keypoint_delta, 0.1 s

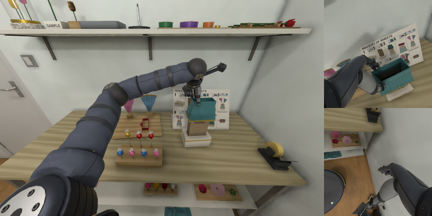R 472 402 -71, -32 91 -28, 69 42 59, 96, tips 15 -12 123, 21 106 124, 4 106 125, -13 107 122, -28 104 102. L 180 266 506, 27 96 2, 6 0 -100, 41, tips 15 -17 124, 24 -73 125, 6 -73 125, -10 -43 56, -22 -42 51. Base. Head 34 32. Camera 568, 0 52 85, 100 0 0

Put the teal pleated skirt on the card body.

R500500500t500500500 L499525500502500515504500486t501478495i499511498m500511497r500500500l501501501 B500500500 E499500
